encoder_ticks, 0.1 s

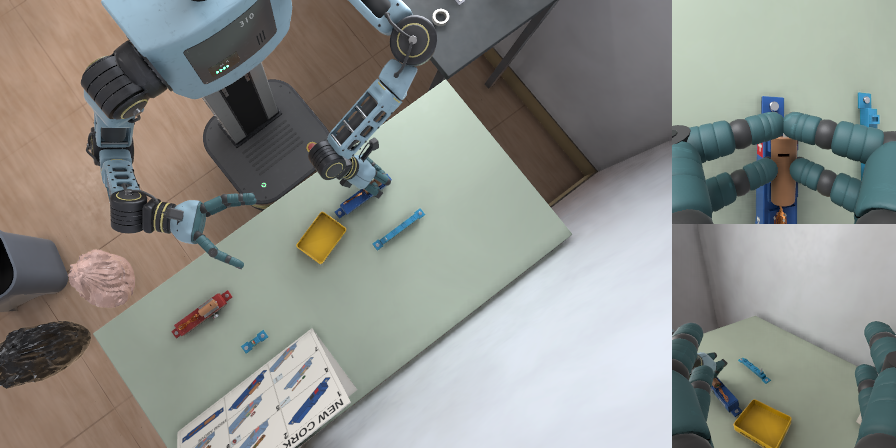R joints -17 23 32 144 -92 60 -125, 424 -222 330, 74 67 -8, 67 -74 4, 112, tips 19 -66 131, 19 66 131, -19 66 131, -19 -66 131. L joints 84 15 -115 97 -124 93 95, 473 120 46, 37 48 -79, 91 -3 41, 0, tips 19 6 109, 19 -7 109, -19 -12 110, -19 12 110. Torso joints 691. Base. Camera 625 -145 1221, -11 8 -99, 62 78 0
1858,2310,2418,3685,1002,2734,628,112,19,-66,131,19,66,131,-19,66,131,-19,-66,131,3003,2222,736,3149,632,3107,3125,0,19,6,109,19,-7,109,-19,-12,110,-19,12,110,691,0,0,2048

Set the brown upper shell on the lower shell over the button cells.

1858,2310,2417,3685,1002,2734,628,112,19,-66,131,19,66,131,-19,66,131,-19,-66,131,3002,2218,755,3111,683,3103,3060,0,19,4,107,19,-5,108,-19,-8,107,-19,7,108,691,0,0,2048
